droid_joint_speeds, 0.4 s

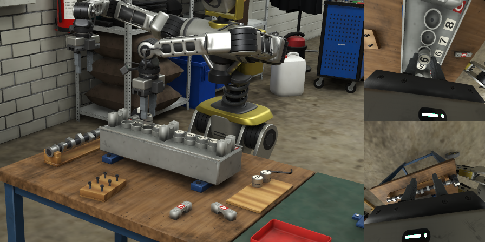R joints 133 70 -124 109 -75 92 -56, 390 -350 227, 0 0 -100, -100 0 0, 40. L joints 106 18 -106 90 105 -79 -13, 449 35 162, 0 0 -100, -99 -13 0, 32. Torso joints 394. Base. Camera 1742 1293 738, -72 -62 -31, -66 75 4

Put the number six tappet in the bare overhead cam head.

[0.00, 0.00, 0.00, 0.00, 0.00, 0.00, 0.00, 0.64, -0.09, -0.01, -0.04, 0.01, -0.08, 0.07, 0.02, 0.77, 0.000, 0.000, 0.000, 0.000]
